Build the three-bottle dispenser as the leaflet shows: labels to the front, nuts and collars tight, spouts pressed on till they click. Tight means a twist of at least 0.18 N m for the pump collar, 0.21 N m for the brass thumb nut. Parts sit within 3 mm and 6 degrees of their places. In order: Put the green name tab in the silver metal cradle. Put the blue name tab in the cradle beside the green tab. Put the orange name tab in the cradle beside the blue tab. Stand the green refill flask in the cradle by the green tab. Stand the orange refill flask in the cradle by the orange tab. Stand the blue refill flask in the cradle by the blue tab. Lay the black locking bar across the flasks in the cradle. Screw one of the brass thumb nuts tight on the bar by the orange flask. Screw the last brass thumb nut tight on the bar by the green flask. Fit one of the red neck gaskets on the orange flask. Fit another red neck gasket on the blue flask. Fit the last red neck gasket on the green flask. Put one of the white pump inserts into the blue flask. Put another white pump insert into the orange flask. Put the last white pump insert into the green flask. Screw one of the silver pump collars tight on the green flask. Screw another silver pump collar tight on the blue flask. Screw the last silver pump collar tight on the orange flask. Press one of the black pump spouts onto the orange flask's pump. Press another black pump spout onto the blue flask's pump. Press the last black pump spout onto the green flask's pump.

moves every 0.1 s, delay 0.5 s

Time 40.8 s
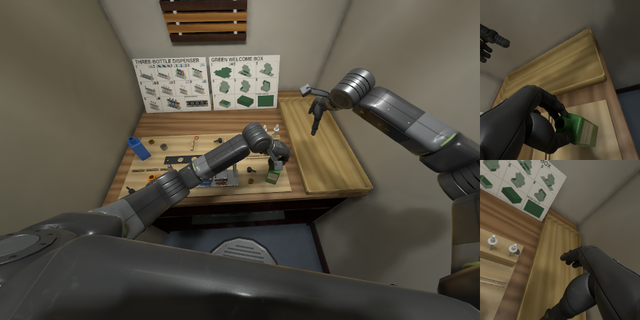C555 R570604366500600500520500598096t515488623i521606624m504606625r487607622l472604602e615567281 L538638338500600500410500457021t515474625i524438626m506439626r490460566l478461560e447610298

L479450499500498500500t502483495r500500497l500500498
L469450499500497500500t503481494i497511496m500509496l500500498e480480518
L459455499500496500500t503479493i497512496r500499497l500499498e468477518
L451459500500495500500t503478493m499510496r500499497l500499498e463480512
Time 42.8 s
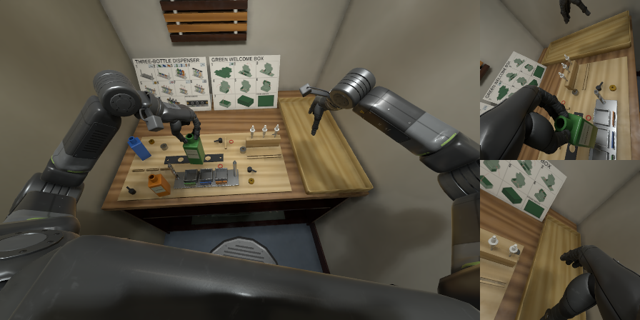C555 R570604366500600500520500598096t515488623i521606624m504606625r487607622l472604602e616567281 L454600338500600500428500431017t514471624i525440626m506439625r490457556l478458551e383590277

L499524499
hold
hold
hold
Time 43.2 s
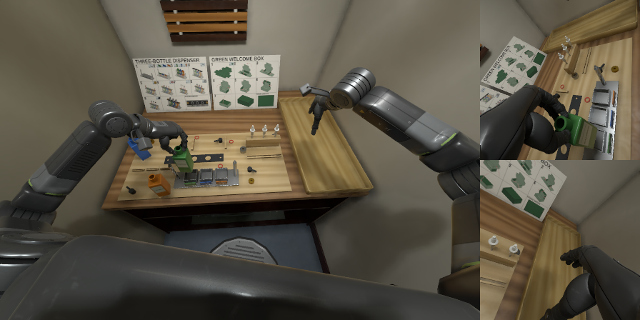C555 R570604366500600500520500598096t515488623i521606624m504606625r487607622l472604602e616567281 L444618339500600500430500428017t514471624i524440626m506439625r490457556l478458551e379593265

hold
hold
L501499499
L502498499t504477492
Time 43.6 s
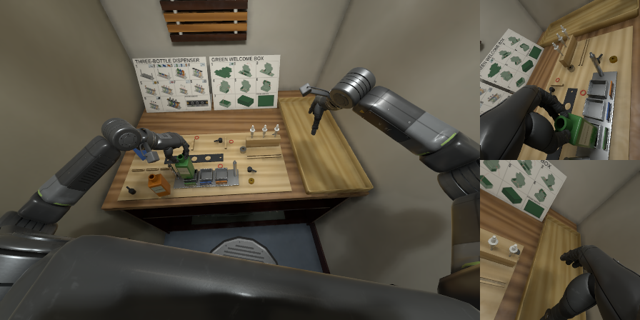C555 R570604366500600500520500598096t515488623i521606624m504606625r487607622l472604602e616567281 L443626339500600500431500428017t514471624i524440626m506439625r490457556l478458551e380594262

hold
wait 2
L500500499500499499500
L501501500500497498500
L501502501500496497500
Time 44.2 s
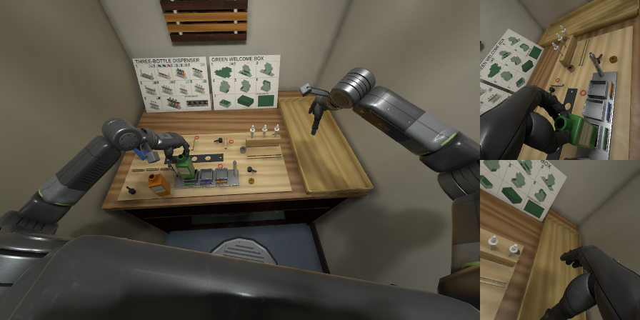C555 R570604366500600500520500598096t515488623i521606624m504606625r487607622l472604602e616567281 L444626339500600500431500428017t515471624i525440626m506439625r490457556l478458551e380595263

L501502500
L500503499
L500504499
L500505499
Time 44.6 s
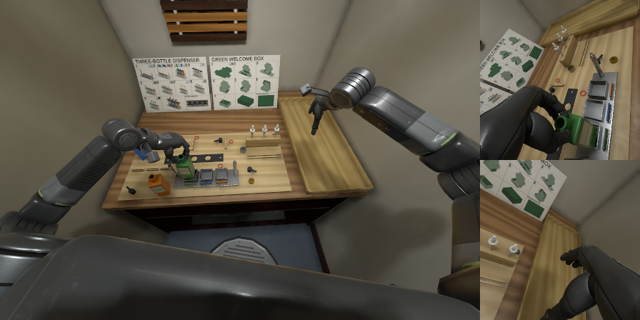C555 R570604366500600500520500598096t515488623i521606624m504606625r487607622l472604602e616567281 L444626339501600499432500426017t515471624i525439626m506439625r490457556l478458551e380595262

L501505499
L501505499
L500504499
L500504499
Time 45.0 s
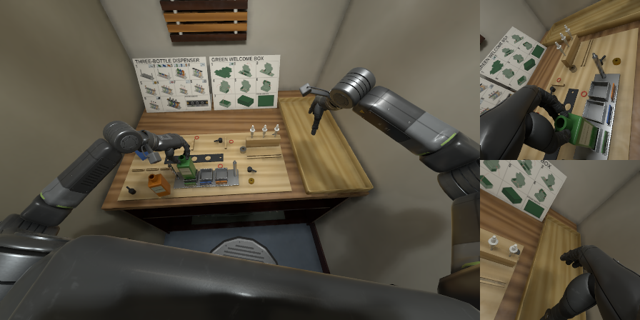C555 R570604366500600500520500598096t515488623i521606624m504606625r487607622l472604602e616567281 L444628339503600500434502425017t515471624i525439626m506439625r490457556l478458551e381596261

L500505499
L501505499
L501505499
L500504499
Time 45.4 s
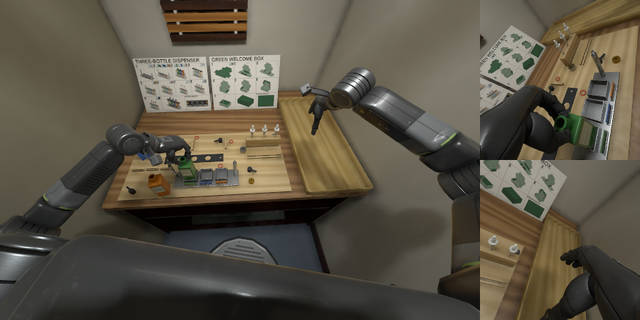C555 R570604366500600500520500598096t515488623i521606624m504606625r487607622l472604602e616567281 L444630339503600500434502425017t515471624i525439626m506439625r490457556l478458551e381597260

L500505499
L500504499t502486496i498508497m500505498
L500503499t500498500i500501500m500501500
Lt500501500i500499500m500499500
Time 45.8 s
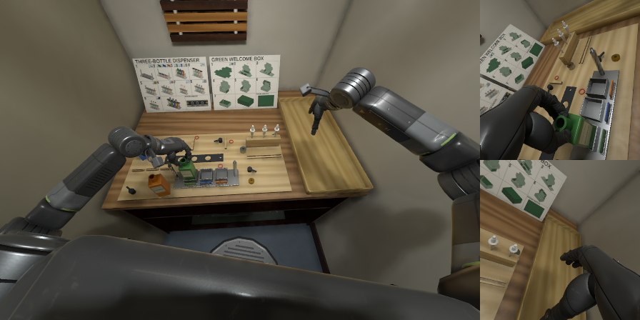C555 R570604366500600500520500598096t515488623i521606624m504606625r487607622l472604602e616567281 L444633339503600500434502425017t515471624i525439626m506439625r490457556l478458551e381598260

L501499500t500501500i500499500m500499500
Lt500501500i500498500m500498500
Lt500502500i500498500m500498500
Lt500507500i499490500m500493500r500502502l500501502
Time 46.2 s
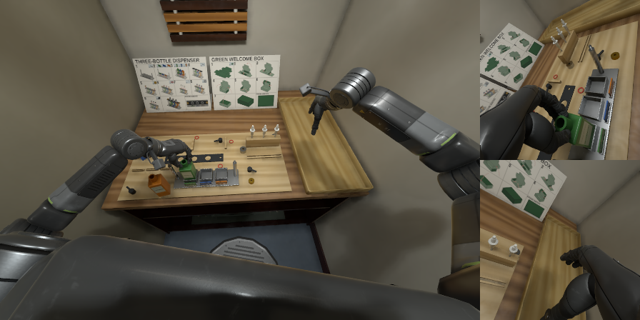C555 R570604366500600500520500598096t515488623i521606624m504606625r487607622l472604602e616567281 L444635339503600500434501425018t515472624i525439626m506438625r490457556l478458551e382598259

Lt500509500i499489499m500490500r500501504l501502503
Lt500506500r500502507l501502506
Lt500502500
Lr500500504l500500503
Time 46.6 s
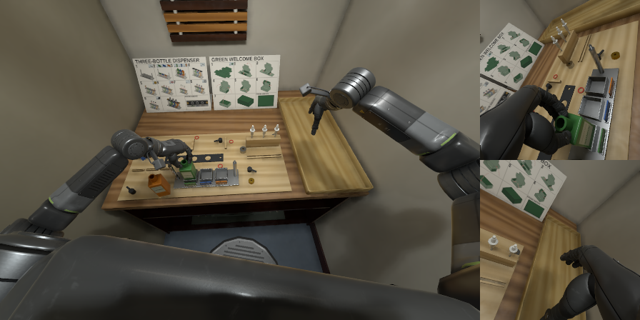C555 R570604366500600500520500598096t515488623i521606624m504606625r487607622l472604602e616567281 L444635339503600500434501425023t515474625i525436626m506436625r490457556l478458551e382598259

Lr500500502l500500502
L500498499i500499500m500499500r500500502
L500490499
L500480498m500499500r500501502l500500501
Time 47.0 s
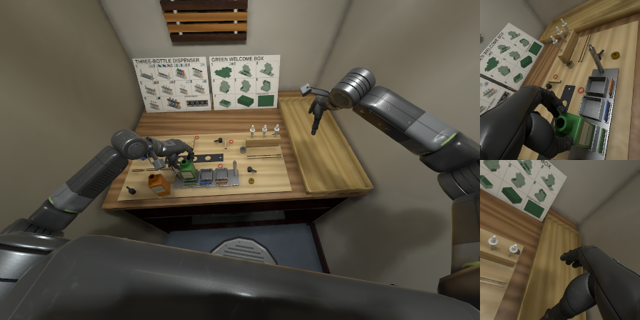C555 R570604366500600500520500598096t515488623i521606624m504606625r487607622l472604602e616567281 L444635339503600500434502425041t515482625i524426625m506426625r490459562l479461557e382598259

L492471494500493501500e493490497
L480467488500484501500e488486486
L466476480499473501500e486487468
Re499504500 L456493474499466501500e493497454
L452505472500463501500e503509446
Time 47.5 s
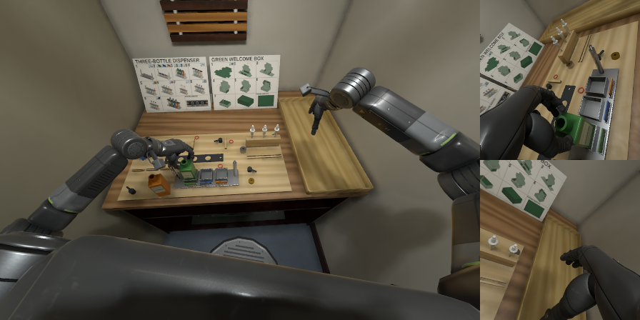C555 R570604366500600500520500598096t515488623i521606624m504606625r487607622l472604602e616567281 L444633339503600500434502425042t515481625i524425625m506425625r490459565l478461559e381597260

L454510473500464502500e512517449
L463512478499471502500e514516461
L475514486499480502500e512512474
L488511493499490501500
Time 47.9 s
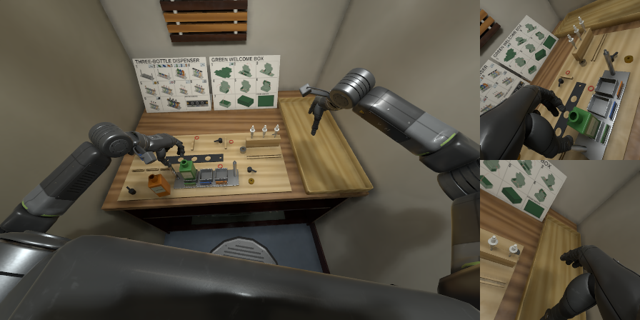C555 R570605366500600500520500598096t515488623i521606624m504606625r487607622l472604602e615567281 L434623334502600500457501410042t515481625i524425625m506425626r490460566l478461559e377593248

hold
hold
hold
hold
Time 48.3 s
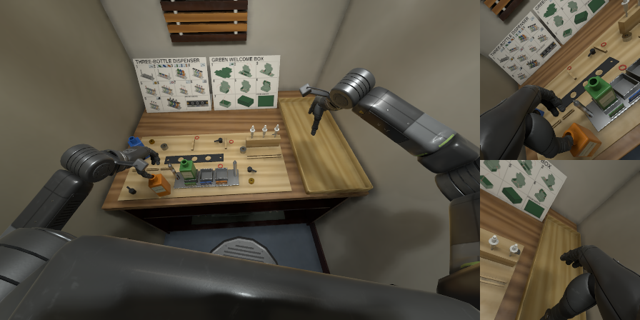C555 R570604366500600500520500598096t515488623i521606624m504606625r487607622l472604602e615568281 L417627324501600501500501400042t515481625i524425625m506425626r490460566l478461559e382599232

hold
hold
L500500501
hold
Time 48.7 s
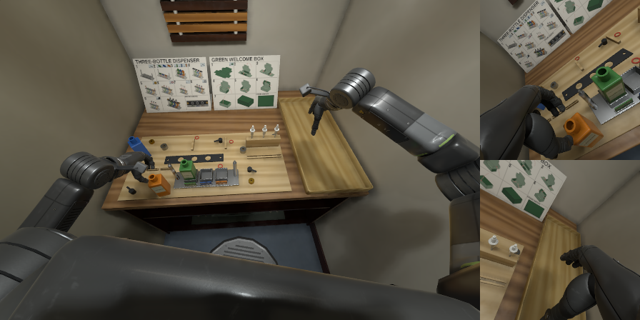C555 R570604366500600500520500598096t515488623i521606624m504606625r487607622l472604602e615568281 L415629323500600500506500400042t515481625i524425625m506425626r490460566l478461559e382600230

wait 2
L501506499
L501513499
L501517500
L501515500
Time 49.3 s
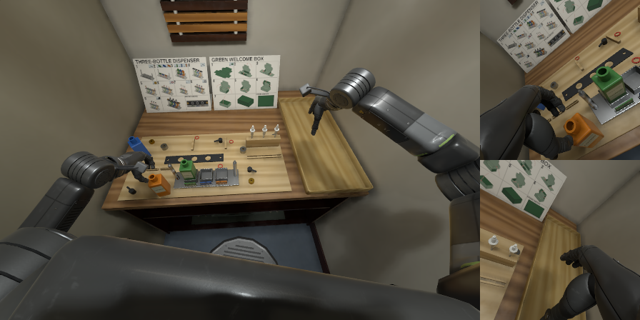C555 R570604366500600500520500598096t515488623i521606624m504606625r487607622l472604602e615568281 L415629323500600500506500400042t515481625i524425625m506425626r490460566l478461559e382600231

L501512500
L501508500t500496500i500502500m500503500
L500504500t500494500i500505500m500505500
L500501500m500505500
Lt500495500i500505500m500505500
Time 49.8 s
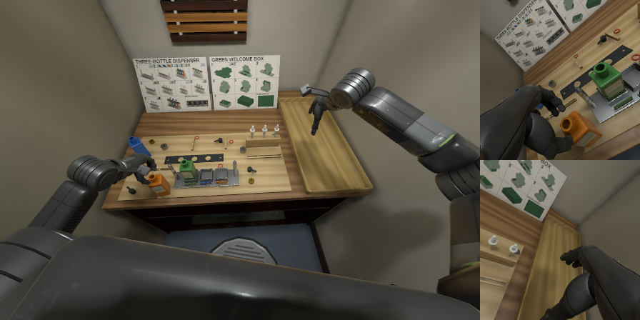C555 R570604366500600500520500598096t515488623i521606624m504606625r487607622l472604602e615568281 L415634323500600500506500400042t515481625i524425625m506425626r490460566l478461559e384602229

Lt500496500i500505500m500505500
Lt500496500i500505500m500505500
Lt500495500i500505500m500505500
Lt500495500i500505500m500506500
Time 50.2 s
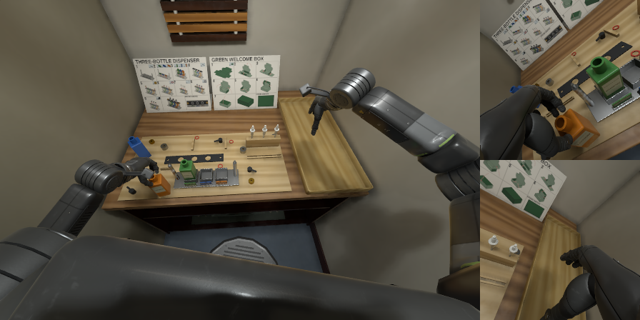C555 R570604366500600500520500598096t515488623i521606624m504606625r487607622l472604602e615568281 L415638323500600500506500400034t515477625i524428625m506429626r490460566l478461559e385602228

Lt500500499i500505500m500506500
Lt501495499i499502500m500502499
Lt501486496i499504498m500505497r500499498l501500498
Lt502477493i499507497m500507496r500500497
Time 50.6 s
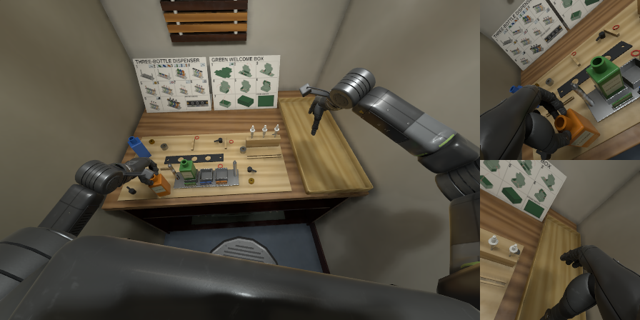C555 R570604366500600500520500598096t515488623i521606624m504606625r487607622l472604602e615568281 L415638323500600500506500400023t515472625i524434625m506435626r490460566l478461559e385602228

L501494499t502477492i499509496m500510495l501500497
L501484499i498510497r500500497
L503471501r500500497l501500498
L506459502r500500497l500500498
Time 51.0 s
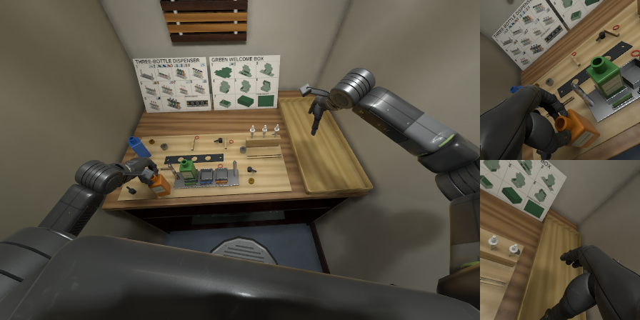C555 R570604366500600500520500598096t515488623i521606624m504606625r487607622l472604602e615568281 L415638323500600500506500400020t515472625i524437626m506438626r490460566l478461559e385602228

L512452503500501500500t501480493i498511497r500500497l500500498
L519449505500502500500
L526449507500502500500r499499497l500499498
L532451509500503500500
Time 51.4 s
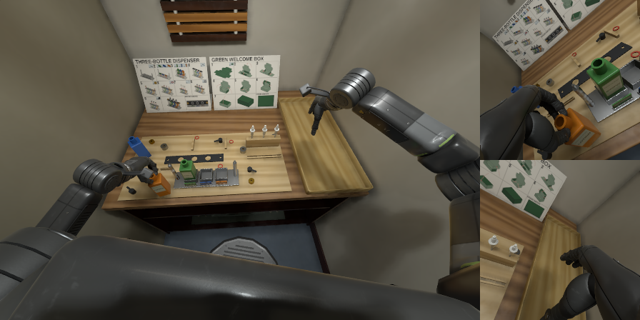C555 R570604366500600500520500598096t515488623i521606624m504606625r487607622l472604602e615568281 L415634323500600500506500400018t515469624i524436625m507437625r491460562l479461556e383601230

L534458509500503500500e483459556
L532467508500503500500r500499499l500499498e485453549
L528475507499503500500
L529477507
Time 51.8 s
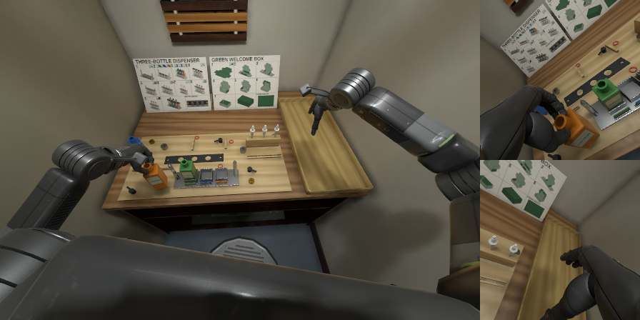C555 R570604366500600500520500598096t515488623i521606624m504606625r487607622l472604602e615568281 L421615325500600500504500400018t515469624i524436625m507437625r491460559l479461554e378595245

L535477509500503499500r500499499
L540476511501504499500
L546478512501505499500e541508558
L552482513500505500500e541494557
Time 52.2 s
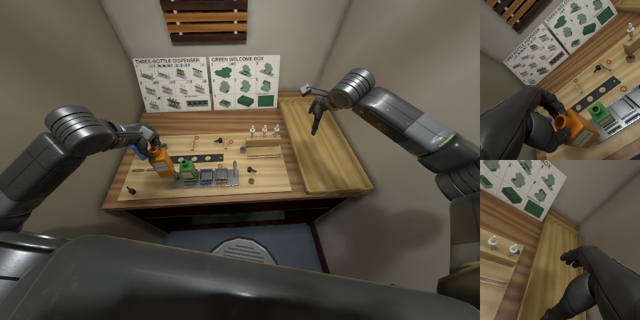C555 R570604366500600500520500598096t515488623i521606624m504606625r487607622l472604602e615568281 L434599328499600500500500400018t515469624i524436625m507437625r490459557l478459552e373580265

L554493514500505500500e534484547
L551507513501504500500e526483534
L543524510501504499500e519493519
L532536508500503499500e514508507
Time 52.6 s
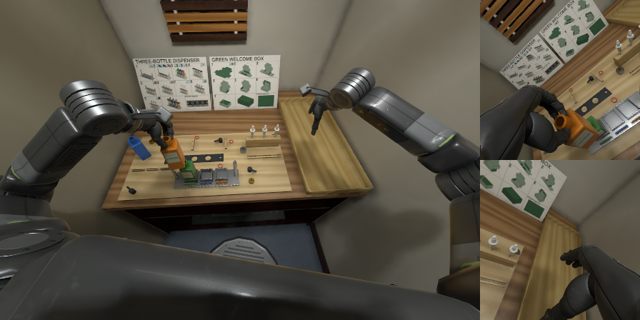C555 R570604366500600500520500598096t515488623i521606624m504606625r487607622l472604602e615568281 L448590332500600500496500400018t515469624i524436625m507437625r490458556l478459551e386584288

L521544505500502499500e508519497
L514548503e503523490
L508549502501501499500
L505547500
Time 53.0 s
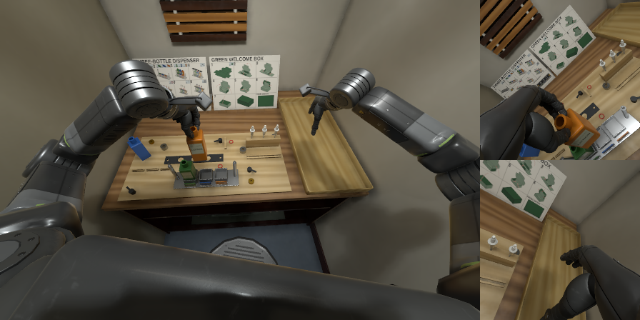C555 R570604366500600500520500598096t515488623i521606624m504606625r487607622l472604602e615568280 L469590338499600500489500401018t515469624i524436625m507437625r490458556l478459551e398578303

L502543499
L501534499e499518486
L500522499e500514489
L500511499
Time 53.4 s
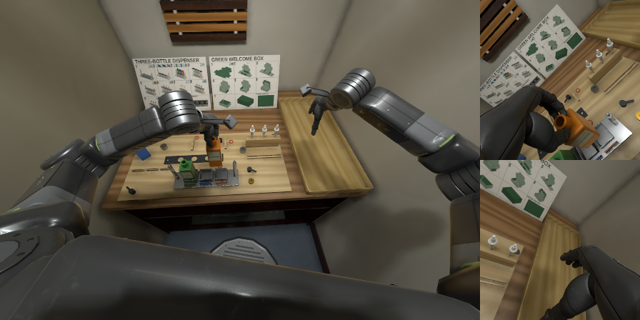C555 R570604365500600500520500598096t515488623i521606624m504606625r487607622l472604602e615567280 L478608341499600500487499401018t515469624i524436625m507437625r490458556l478459551e401586301

hold
hold
hold
hold
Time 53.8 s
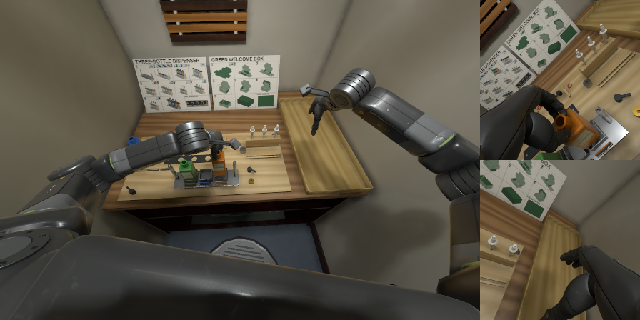C555 R570604366500600500520500598096t515488623i521606624m504606625r487607622l472604602e615568280 L479625341500600500486500401018t515469624i524436625m507437625r490458556l478459551e400593295

hold
L499498498
hold
hold
hold
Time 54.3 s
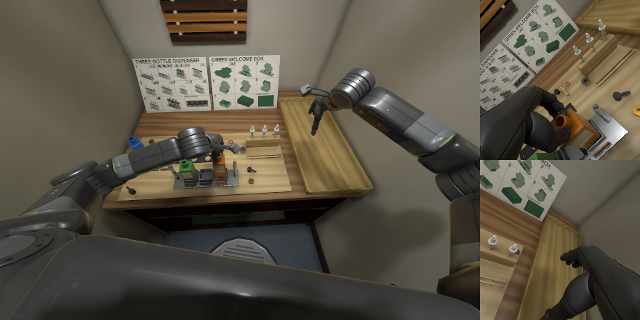C555 R570604366500600500520500598096t515488623i521606624m504606625r487607622l472604602e615568281 L479627341500600500486500401018t515469624i524436625m507437625r490458556l478459551e400594295

L499499499500501500500
L498500499501503498500
L498501498502504497500
L499501498
L500502498
L500504499
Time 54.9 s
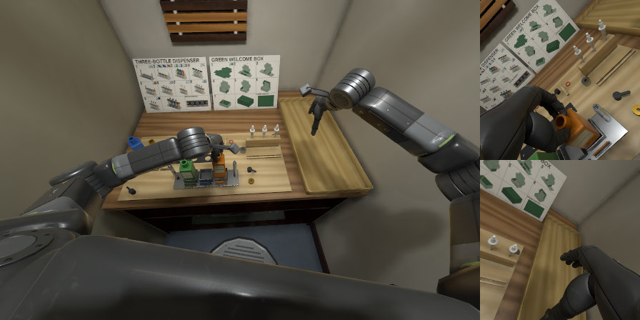C555 R570604366500600500520500598096t515488623i521606624m504606625r487607622l472604602e615568281 L478626341500600500486500401018t515469624i524436625m507437625r490458556l478459551e400594295

L500505499t500480494r500499499
L500505499
L500505499
L500505499
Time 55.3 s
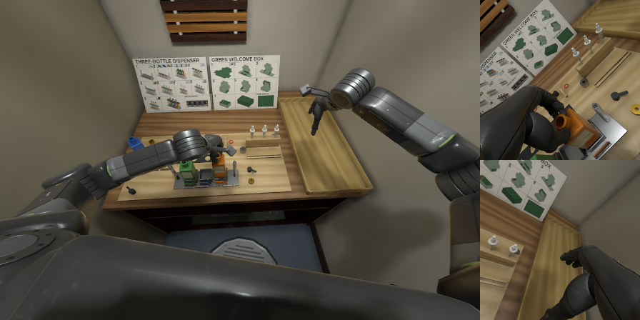C555 R570604366500600500520500598096t515488623i521606624m504606625r487607622l472604602e615568281 L478627340503600502482502402018t515469624i524436625m507437625r490458556l478459551e397594293

L500505499
L500505499
L500505499
L500505499
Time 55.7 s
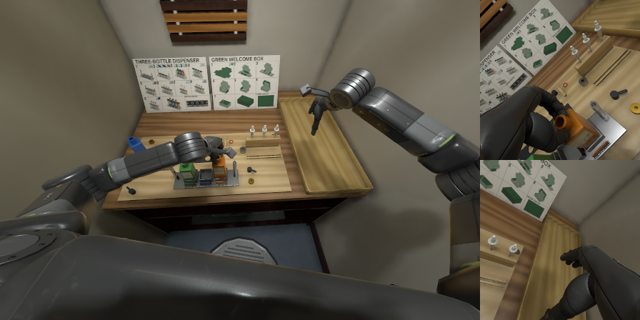C555 R570604366500600500520500598096t515488623i521606624m504606625r487607622l472604602e615568281 L478630340503600502482502402018t514469624i524437625m507437625r490457556l478459551e397594292

L500505499
L500504499
L500504499t501486496i499507498m499507498
L500503499t500497499i500502499m500502499
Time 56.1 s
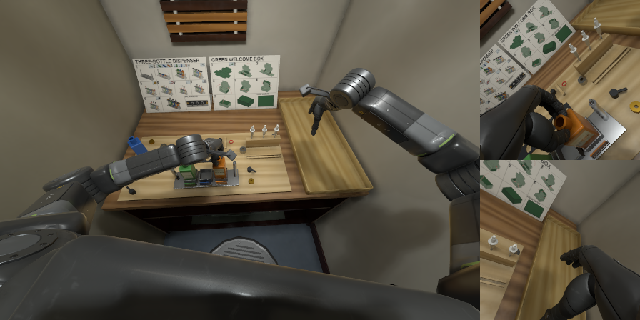C555 R570604366500600500520500598096t515488623i521606624m504606625r487607622l472604602e615568281 L478633340503600502482502402018t514469624i524437625m507437625r490457556l478459551e397595291

Lt500501500i500499500m500499500
Lt500501500i500499500m501499500
Lt500501500i500498500m500498500
Lt500502500i500497500m500498500
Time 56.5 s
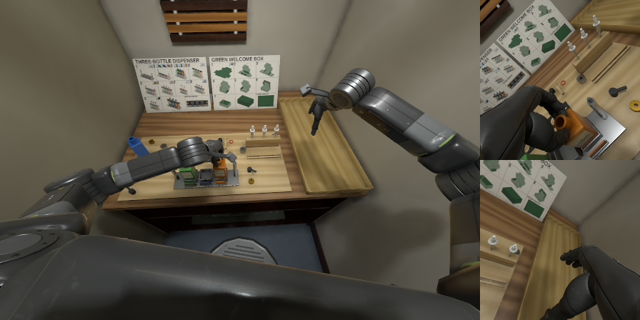C555 R570604366500600500520500598096t515488623i521606624m504606625r487607622l472604602e615568281 L478635340503600502482502402018t514470624i524437625m506437625r490457556l478459551e397596290

Lt500507500i500493500m500493500r500501502l500501501
Lt500509500i500491500m500491500r500502506l501502505
Lt501507500i500494500r500501504l500501504
Lr500503504l500501503
Lr500502504l500500502
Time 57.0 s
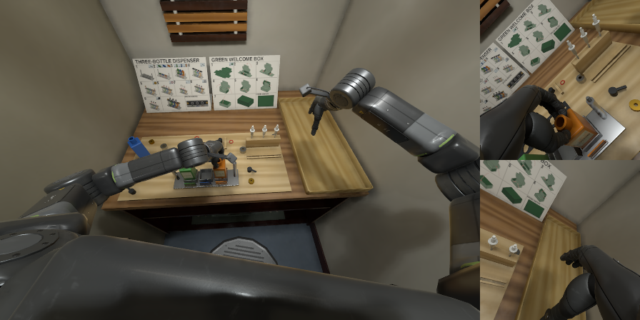C555 R570604366500600500520500598096t515488623i521606624m504606625r487607622l472604602e615568281 L478635340503600502482502402023t514472625i524434625m506434626r490457556l478459551e397596290

hold
Ll501500502
L499497499t500501500i500499500m500499500r500500502
L499489499l500500502
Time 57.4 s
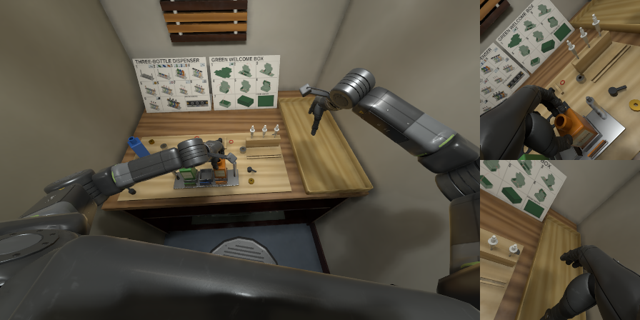C555 R570604366500600500520500598096t515488623i521606624m504606625r487607622l472604602e615568281 L478635340503600502482502402040t515480625i524426625m506426626r490459561l478460555e397596290

L498480500500499500500r500499501
L489470503500495500500r500499501l500500502
L477466507500489500500e491484505
L461472511500481500500e485482500
L450482515499475500500e483484494
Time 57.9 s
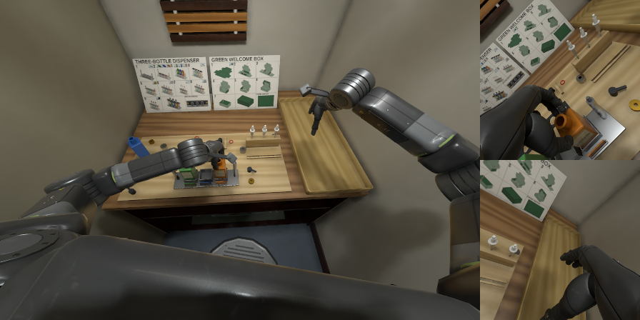C555 R570604366500600500520500598096t515488623i521606624m504606625r487607622l472604602e615568281 L478635340503600502482502402041t515481625i524425625m506425626r490461565l479461557e397596290

L442489517499470500500e482486490
L440493518499469500500
L439497518499469501500
L438498519499469501500
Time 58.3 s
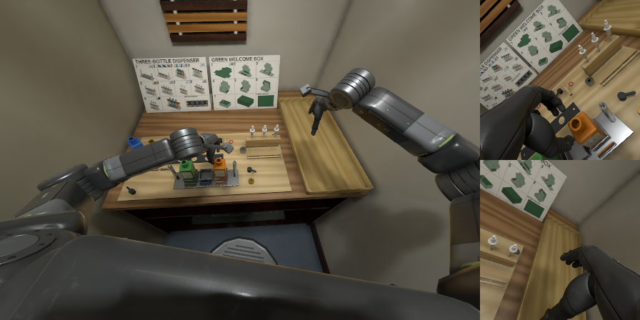C555 R570604366500600500520500598096t515488623i521606624m504606625r487607622l472604602e615568281 L472623343503600502493502400042t515482625i524425625m507425626r490460566l479461559e393590292

L437497519499468501500
L439497518499469500500
L439498519500469501500e495491500
L439498519500469501500
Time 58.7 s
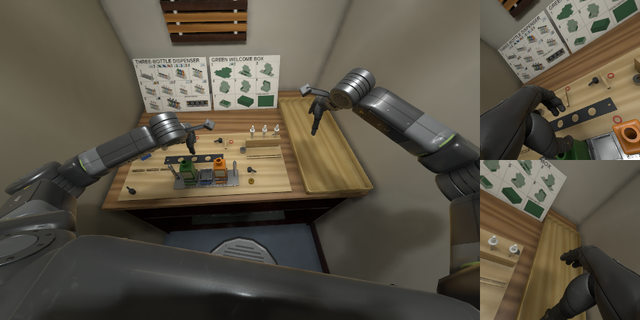C555 R570604366500600500520500598096t515488623i521606624m504606625r487607622l472604602e615568281 L448619350502600502534501406042t515482625i524425625m506425626r490460566l479461560e387585287

L439497519500469501500
L441498518500469501500
L441501517500470501500
L445505516500472501500
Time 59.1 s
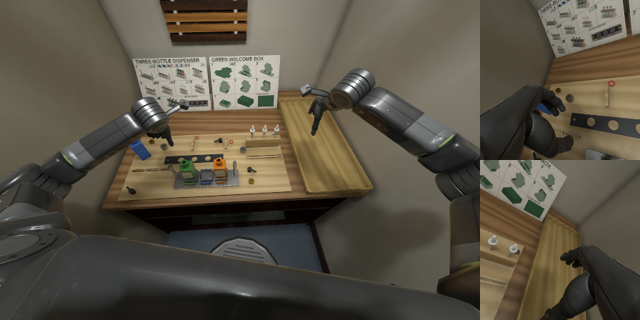C555 R570604366500600500520500598096t515488623i521606624m504606625r487607622l472604602e615568281 L422619358502600501572499430042t515482625i524425625m506425626r490460566l479461560e383582285

L451511515500475501500
L458517513500478501500
L473521508500486501500
L487520504500493501500
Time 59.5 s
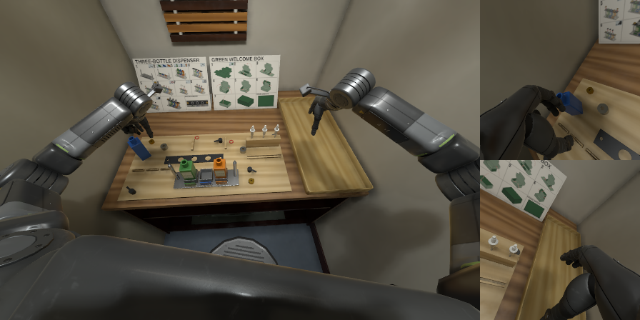C555 R570604366500600500520500598096t515488623i521606624m504606625r487607622l472604602e615568281 L397618366501600501595499468042t515482625i524425625m507424626r490460566l479461560e385581288

L498512501
hold
L502499499501500501500
L501499499
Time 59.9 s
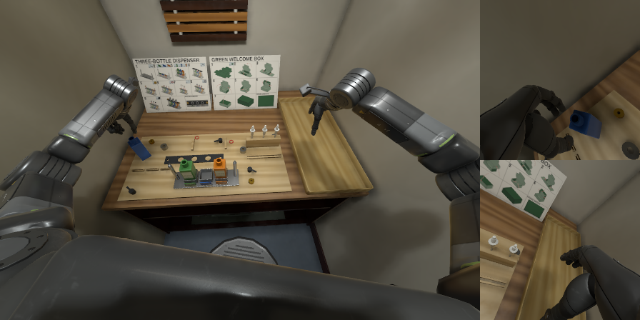C555 R570604365500600500520500598096t515488623i521606624m504606625r487607622l472604602e616568280 L377624372501600500600499502042t515482625i524425625m507424626r490460566l479461560e391581294

hold
L501498499500503500500
L501497499500509500500
L501496499500517500500e485494487
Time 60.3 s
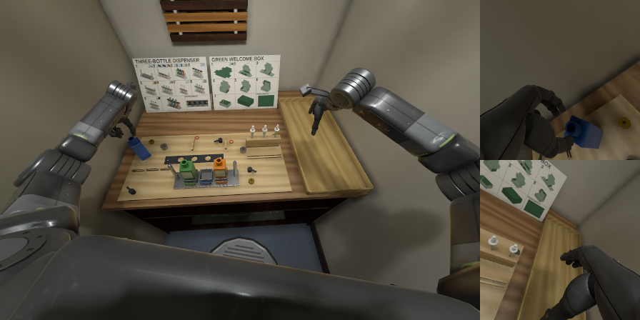C555 R570604365500600500520500598096t515488623i521606624m504606625r487607622l472604602e616568280 L376629373500600500600500506042t515482625i524425625m507424626r490460566l479461560e392583295

L501496499500526500500
L501496498500533500500
L501497498500538500500
L501496499500540500500
